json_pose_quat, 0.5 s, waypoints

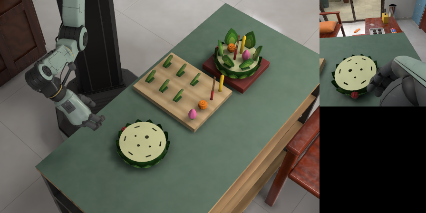R 597 -72 156, -32 48 -81, 94 22 -24, 45, tips 20 23 149, 31 86 150, 8 88 150, -14 48 80. Base. Camera 1549 -83 1480, -56 15 -81, 27 96 -1
{"arm": {"position": [0.597, -0.072, 0.156], "rotation": [0.293, -0.617, -0.725, -0.083], "gripper": 0.045, "thumb": [0.020, 0.023, 0.149], "index": [0.031, 0.086, 0.150], "middle": [0.008, 0.088, 0.150], "ring": [-0.014, 0.048, 0.080]}, "base": [0.000, 0.000, 0.000]}

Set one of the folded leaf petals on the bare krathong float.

{"arm": {"position": [0.601, 0.049, 0.136], "rotation": [0.384, -0.554, -0.733, -0.091], "gripper": 0.036, "thumb": [0.020, 0.027, 0.149], "index": [0.031, 0.084, 0.150], "middle": [0.008, 0.084, 0.150], "ring": [-0.014, 0.048, 0.079]}}
